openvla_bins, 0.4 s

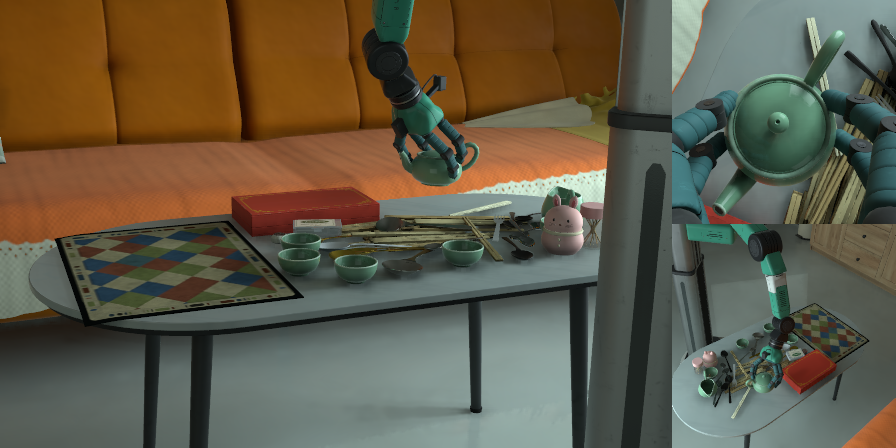R 189 -116 1827, 42 69 59, 66 20 -72, 60, tips 20 -41 146, 18 35 146, -18 46 147, -18 -53 146. Camera 481, 0 -96 -27

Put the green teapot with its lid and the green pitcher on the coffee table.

97 131 115 130 111 123 92 128 128 128 128 128 128 128 128 128 128 128 128
